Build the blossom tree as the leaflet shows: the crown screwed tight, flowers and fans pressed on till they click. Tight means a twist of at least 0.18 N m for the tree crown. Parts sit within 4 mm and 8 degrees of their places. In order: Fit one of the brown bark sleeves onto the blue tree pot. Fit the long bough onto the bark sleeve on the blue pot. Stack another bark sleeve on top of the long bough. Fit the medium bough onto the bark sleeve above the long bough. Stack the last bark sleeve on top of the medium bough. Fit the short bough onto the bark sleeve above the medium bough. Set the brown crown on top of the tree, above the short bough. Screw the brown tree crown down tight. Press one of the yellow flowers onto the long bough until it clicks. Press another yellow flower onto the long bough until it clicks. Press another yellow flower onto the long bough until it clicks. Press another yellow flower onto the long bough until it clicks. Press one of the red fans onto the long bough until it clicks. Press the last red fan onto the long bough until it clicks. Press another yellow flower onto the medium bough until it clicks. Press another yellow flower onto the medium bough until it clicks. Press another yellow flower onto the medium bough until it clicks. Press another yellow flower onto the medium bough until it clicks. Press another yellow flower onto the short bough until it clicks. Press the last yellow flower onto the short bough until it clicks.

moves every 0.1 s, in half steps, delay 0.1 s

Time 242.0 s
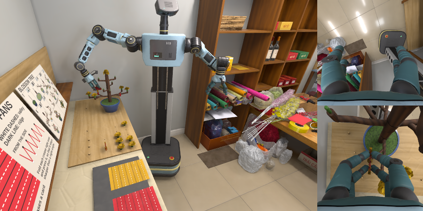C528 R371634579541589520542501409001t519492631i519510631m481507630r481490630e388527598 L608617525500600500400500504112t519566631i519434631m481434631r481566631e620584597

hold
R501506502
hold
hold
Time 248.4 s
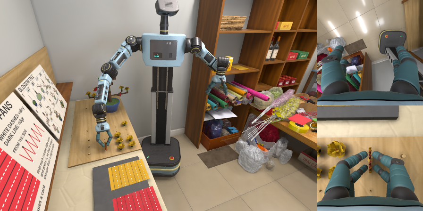C528 R420675449516589458407500464007t519488631i519511631m481515631r481487631e416584536 L608617525500600500400500504112t519566631i519434631m481434631r481566631e620584597

Rt500501500i500499500m500496501r500505500
Rm500496500r500505500
Rt500504498i500493497m500496498r500503498
Rt500509496i500485494m500489495r500510495
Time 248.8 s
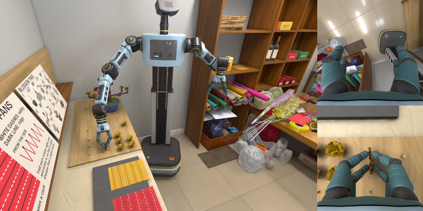C528 R420676449516589458407500464005t519489632i519510632m481512632r481491632e417585536 L608617525500600500400500504112t519566631i519434631m481434631r481566631e620584597

Rt500514494i500479490m500483491r500517491
Rt500514494i500478489m500481491r500519490
Ri500479489m500482491
hold
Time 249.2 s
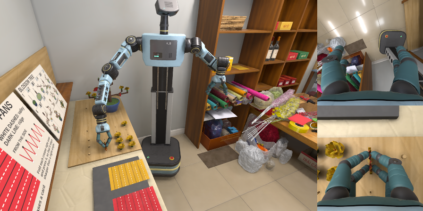C528 R420676448516589458407500464001t519491631i519509632m481510631r481492631e417585536 L608617525500600500400500504112t519566631i519434631m481434631r481566631e620584597

hold
R499486503
R499470503
R499444503
R500424504e442456517
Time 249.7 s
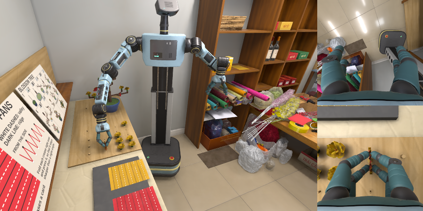C528 R420674448516589458407499464001t519491631i519509632m481510631r481492631e415584536 L608617525500600500400500504112t519566631i519434631m481434631r481566631e620584597

R499402503
R498386505
R498374505
R497372503
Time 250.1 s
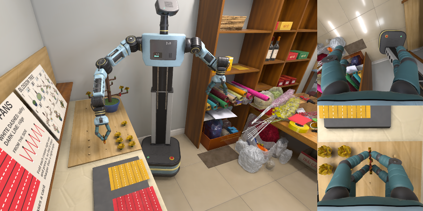C528 R420660448515589457407499464001t519491631i519509632m481510631r481492631e405576540 L608617525500600500400500504112t519566631i519434631m481434631r481566631e620584597

R497386503
R497410503
R499442503
hold
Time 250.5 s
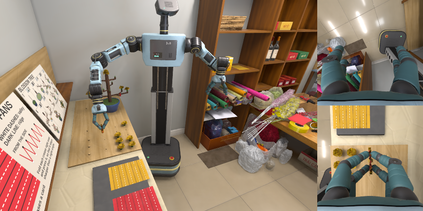C528 R420641449515589457407499464001t519491631i519509632m481510631r481492631e397568544 L608617525500600500400500504112t519566631i519434631m481434631r481566631e620584597

hold
hold
hold
B501501498
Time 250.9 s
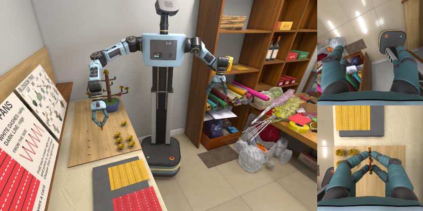C528 R420637449516589458407500464001t519491631i519509632m481510631r481492631e397567544 L608617525500600500400500504112t519566631i519434631m481434631r481566631e620584597

B503505491
B506510482
B510515472
B513520463
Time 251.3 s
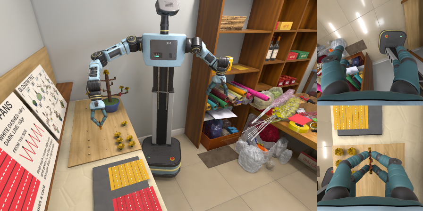C528 R417637451515589457405500467001t519491631i519509632m481510631r481492631e397567546 L608617520500600500400500507112t519566631i519434631m481434631r481566631e622584593

B516525453
B519529445
B523533438
B525536432
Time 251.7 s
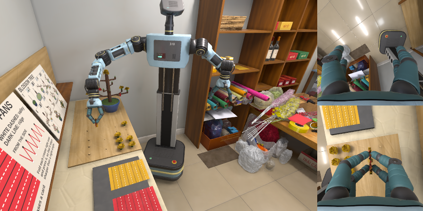C528 R408637458508589455402500481001t519491631i519509632m481510631r481492631e402567554 L607617499500600500402500521112t519566631i519434631m481434631r481566631e631584572

B527539426
B529540421
B530542418
B531543417
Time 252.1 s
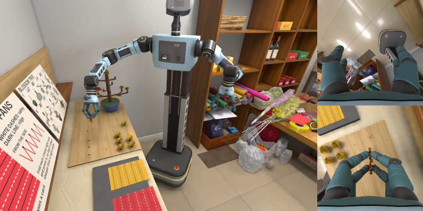C528 R396637470498589455400500503001t519491631i519509632m481510631r481492631e411567566 L600617468500600500409500542112t519566631i519434631m481434631r481566631e638584535

B531544416
B531544416
B531543417
B530541420
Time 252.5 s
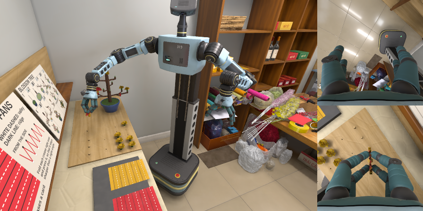C528 R387637487487589457404500527001t519491631i519509632m481510631r481492631e424567577 L584617436500600500422500563112t519566631i519434631m481434631r481566631e638584492

B528539424
B526537429
B523534435
B521531442
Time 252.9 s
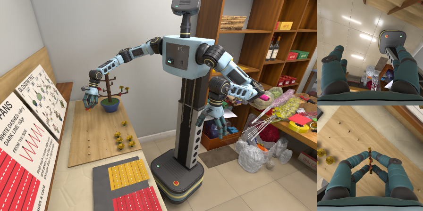C528 R382637504478589460412500547001t519491631i519509632m481510631r481492631e438567583 L563617411500600500438500578112t519566631i519434631m481434631r481566631e627584453

B518527450
B515522459
B511517468
B507512477
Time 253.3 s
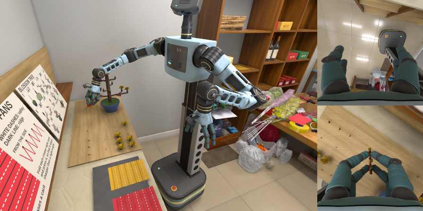C528 R381637515473589464419499559001t519491631i519509632m481510631r481492631e448567586 L548617397500600501449500586112t519566631i519434631m481434631r481566631e616584429

B504507487
hold
hold
hold
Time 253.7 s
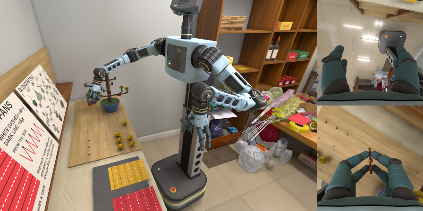C528 R381637518472589465421500562001t519491631i519509632m481510631r481492631e451567587 L544617395500600500452500588112t519566631i519434631m481434631r481566631e612584422

hold
hold
hold
hold
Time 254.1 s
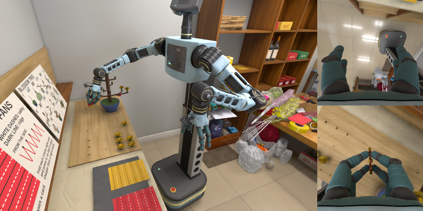C528 R381637518472589465421500561001t519491631i519509632m481510631r481492631e451567587 L544617395500600500452500588112t519566631i519434631m481434631r481566631e612584422

hold
R508486508
R516474517500502500500
R529452531500506500500
R540436546500510500500
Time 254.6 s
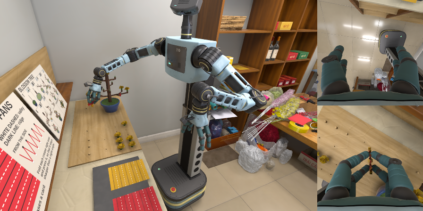C528 R382636518472589465421500562001t519491631i519509632m481510631r481492631e452566588 L544617395500600500452500588112t519566631i519434631m481434631r481566631e612584422

R553422562500514500500
R564416572500518500500
R573418582499520498500
R580424587499522498500
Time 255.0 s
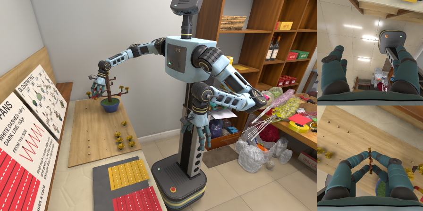C528 R390624527469589467426499567001t519491631i519509632m481510631r481492631e458558601 L544617395500600500452500588112t519566631i519434631m481434631r481566631e612584422

R584436592499524498500
R586448598499524498500
R589460599499526498500
R591474602500526496500e604414548
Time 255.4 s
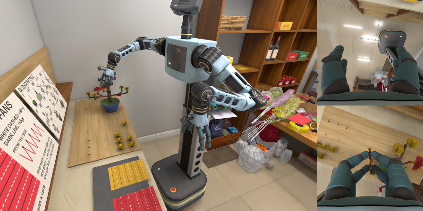C528 R403613542464589471436499577001t519491631i519509632m481510631r481492631e471544614 L544617395500600500452500588112t519566631i519434631m481434631r481566631e612584422

R591494604500526496500e608420538
R590510605499524498500
R587532604499524498500
R583550599499522498500
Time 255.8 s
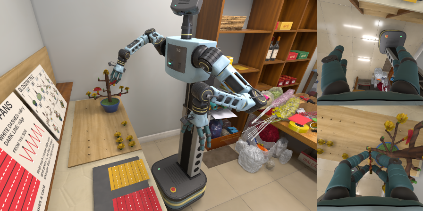C528 R417611559461589476447499585001t519491631i519509632m481510631r481492631e489530621 L544617395500600500452500588112t519566631i519434631m481434631r481566631e612584422

R575570592501522497500
R563584579501518497500
R541588559501514497500
R521580537500510500500
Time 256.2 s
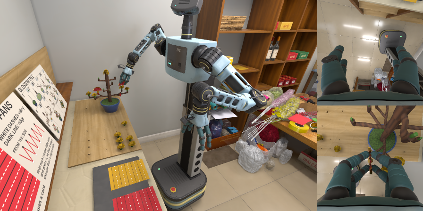C528 R430621575458589481459500591001t519491631i519509632m481510631r481492631e499524622 L544617395500600500452500588112t519566631i519434631m481434631r481566631e612584422

R505554517
hold
hold
R502500499
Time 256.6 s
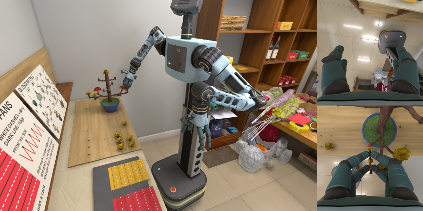C528 R432632579457589483462500593001t519491631i519509632m481510631r481492631e498529623 L544617396500600500452500588112t519566631i519434631m481434631r481566631e612584422

Rt500512495
hold
R497500499
R494500496
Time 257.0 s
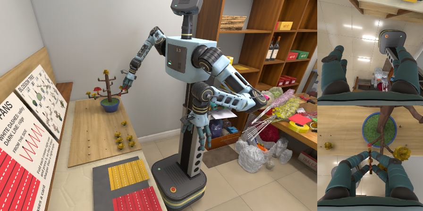C528 R432632579457589483463500593001t519491631i519508632m481510631r481492631e498529623 L544617395500600500452500588112t519566631i519434631m481434631r481566631e612584422

R491500495
R489500494502502499500
R489500494
R489500494
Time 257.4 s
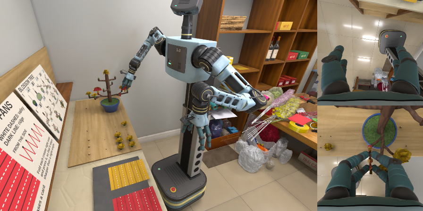C528 R431632579458589483463500593001t519491631i519508632m481510631r481492631e497530623 L544617396500600500452500588112t519566631i519434631m481434631r481566631e612584422

R489500494
R489500494500502500500
R489498494
R489498494
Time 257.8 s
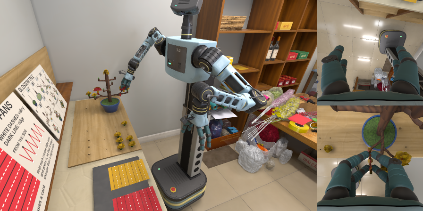C528 R429632578458589484464499593001t519491631i519508632m481510631r481492631e495531623 L544617396500600500452500588112t519566631i519434631m481434631r481566631e612584422

R489498494
R489500494
R489500494501502502500
R489500494
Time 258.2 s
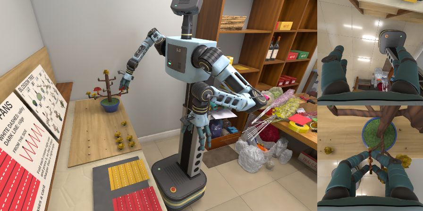C528 R427632577458589484464500593001t519491631i519508632m481510631r481492631e493532623 L544617395500600500452500588112t519566631i519434631m481434631r481566631e612584422

R489500494
R489500494502502499500
R489500494
R489500494
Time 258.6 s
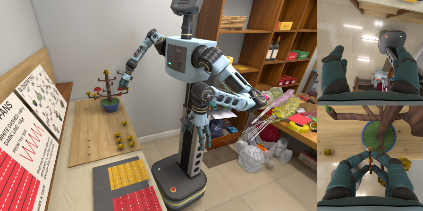C528 R425632576457589485465499594001t519491631i519508632m481510631r481492631e492533623 L544617396500600500452500588112t519566631i519434631m481434631r481566631e612584422

R489498494
R489498494
R490500493500502500500
R491504495
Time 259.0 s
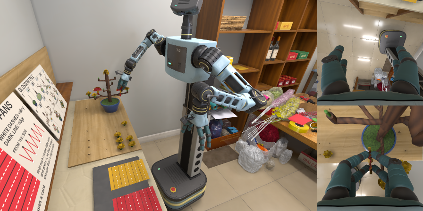C528 R422632575457589486466498594001t519491631i519508632m481510631r481492631e490534622 L544617395500600500452500588112t519566631i519434631m481434631r481566631e612584422

R494508496
R497512497
R499512498
R500512500
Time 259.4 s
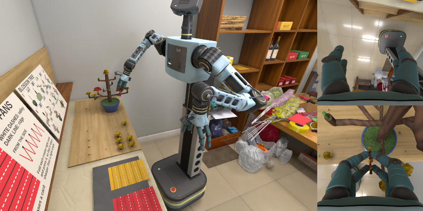C528 R421634574458589486466499594001t519491631i519508632m481510631r481492631e488536622 L544617395500600500452500588112t519566631i519434631m481434631r481566631e612584422

R501512502
R500512500
R502510499
hold
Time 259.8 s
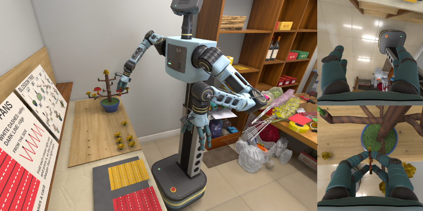C528 R421635574457589486467499594001t519491631i519508632m481510631r481492631e487537622 L544617395500600500452500588112t519566631i519434631m481434631r481566631e612584422

hold
R500500500
hold
hold
hold
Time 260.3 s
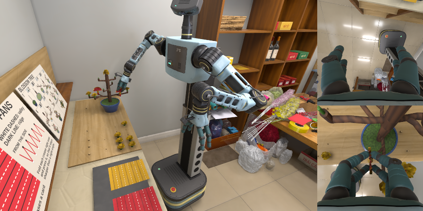C528 R421636574457589486467499594001t519491631i519509632m481510631r481492631e487537622 L544617396500600500452500588112t519566631i519434631m481434631r481566631e612584422

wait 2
Rt500507497i500486494m500489495r500512494
Rt500501499i500498499m500498499r500502499
Rt500498500i500502500m500502500r500498500
Rt500496500i500504500m500504500r500496500
Rt500492500i500509500m500508500r500492500
Rt500480500i500522499m500520500r500479500
Rt500483500i500518499m500516500r500482500
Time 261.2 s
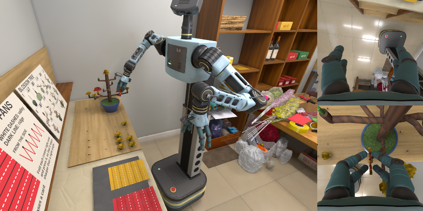C528 R421636574457589486467499594014t519484631i519515632m481516631r481486631e487537622 L544617395500600500452500588112t519566631i519434631m481434631r481566631e612584422

Ri500512499
Rt500497500
Ri500501500
hold
hold
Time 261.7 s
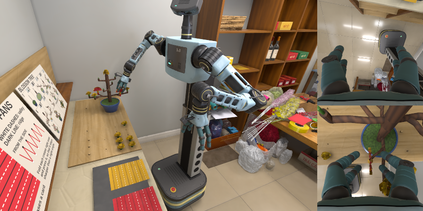C528 R421636574457589486466499594044t519470631i519530631m481530631r481470631e487537622 L544617395500600500452500588112t519566631i519434631m481434631r481566631e612584422

R503494501
R510482502
R519464505
R535444500501498497500
R544442481502496495500
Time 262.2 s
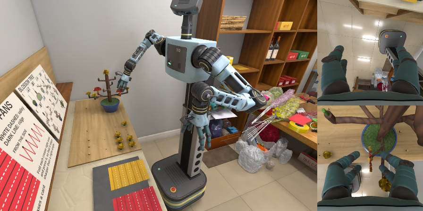C528 R423632574457589486467498594044t519470631i519530631m481530631r481470631e489535622 L544617396500600500452500588112t519566631i519434631m481434631r481566631e612584422

R548470444504492489500
R545510408506490484500
R535542386508486479500
R527562381509486476500
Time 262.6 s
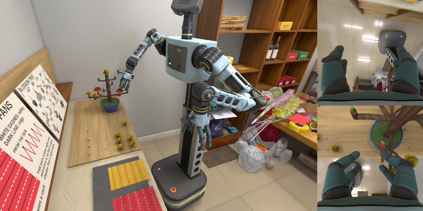C528 R431628565464592487462498593044t519470631i519530631m481530631r481470631e490533622 L544617396500600500452500588112t519566631i519434631m481434631r481566631e612584422

R519570383509484476500
R517574385511484475500
R516576388511482475500
R517580390513482475500
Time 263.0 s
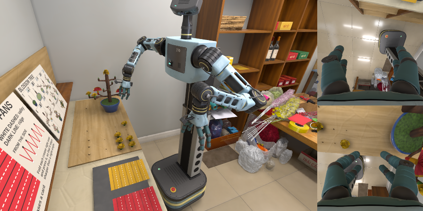C528 R433640546478597490454499589044t519470631i519530631m481530631r481470631e472547615 L543617395500600500452500588112t519566631i519434631m481434631r481566631e612584422

R516584392512484477500
R514586393513484479500e430584384
R512590397512486482500e443578379
R509588406511488484500
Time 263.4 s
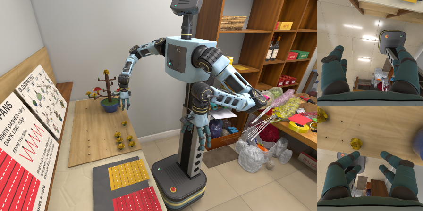C528 R436655528493600496446499584044t519470631i519530631m481530631r481470631e457563598 L544617395500600500452500588112t519566631i519434631m481434631r481566631e612584422

R507582427506490489500
R507566451504494494500
R505542476
R503518492
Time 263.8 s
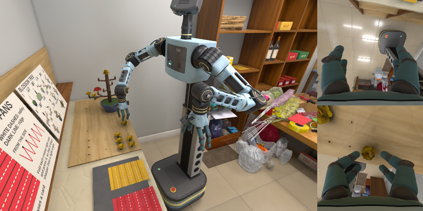C528 R437668515500600501441500581044t519470631i519530631m481530631r481470631e452574581 L544617395500600500452500588112t519566631i519434631m481434631r481566631e612584422

hold
hold
hold
R503516501t500504500i500496500m500497500r500503500
R504532500499500498500t500505500i500495500m500495500r500505500
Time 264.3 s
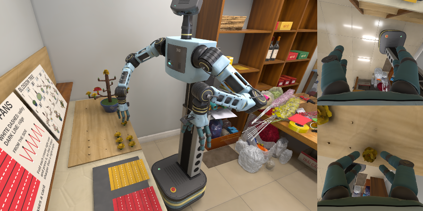C528 R437670515500600500441499581044t519470631i519530631m481530631r481470631e452575579 L544617395500600500452500588112t519566631i519434631m481434631r481566631e612584422

R506544499t500505500i500495500
R504544500t500505500i500495500m500495500r500505500
R503536501t500505500i500495500m500495500r500505500
R500524500t500505500i500495500m500495500r500505500
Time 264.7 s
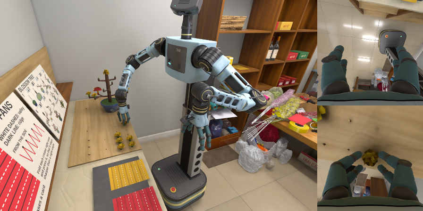C528 R438676515501600500441500581033t519476631i519525631m481525631r481475631e453578576 L544617395500600500452500588112t519566631i519434631m481434631r481566631e612584422

R501512502t500506500i500495500m500495500r500505500
Rt500505500i500495500m500495500r500505500
Rt500506500i500495500m500495500r500505500
R501500502t500501500i500499500m500499500r500501500
